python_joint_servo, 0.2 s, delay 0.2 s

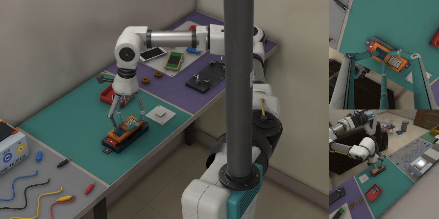R joints 106 65 -102 94 -81 82 -56, 549 -308 54, 2 12 -99, -11 -99 -12, 32, tips 0 -24 199, 18 10 198, -19 10 197. Torso joints 254. Camera -267 786 1248, 40 -66 -63, -85 -53 2
arm.servo_j([1.855, 1.138, -1.781, 1.644, -1.416, 1.427, -0.975])
arm.gripper.move(0.032)
arm.move_thumb(0.000, -0.024, 0.199)
arm.move_index(0.018, 0.010, 0.198)
arm.move_middle(-0.019, 0.010, 0.197)
torso.move(0.254)

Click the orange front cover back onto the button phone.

arm.servo_j([1.829, 1.133, -1.789, 1.633, -1.422, 1.401, -0.985])
arm.gripper.move(0.044)
arm.move_thumb(0.000, -0.025, 0.199)
arm.move_index(0.026, 0.015, 0.201)
arm.move_middle(-0.025, 0.015, 0.201)
torso.move(0.253)
